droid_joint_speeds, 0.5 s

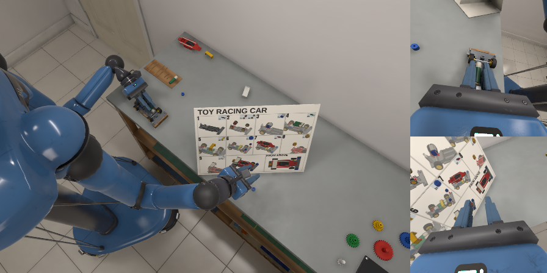R joints 61 3 132 36 -90 149, 406 -531 151, 79 -21 -57, -26 -97 1, 31. L joints -6 0 113 58 -101 116, 408 -7 41, -6 -83 -56, -100 1 9, 18. Torso joints 557. Base. Camera 113 -594 1002, 32 29 -90, 64 -76 -2

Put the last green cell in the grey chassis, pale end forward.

[0.04, -0.06, -0.15, 0.26, 0.39, -0.22, 0.67, 0.05, -0.13, 0.22, 0.09, 0.20, 0.06, 0.71, 0.000, 0.000, 0.000, 0.000]
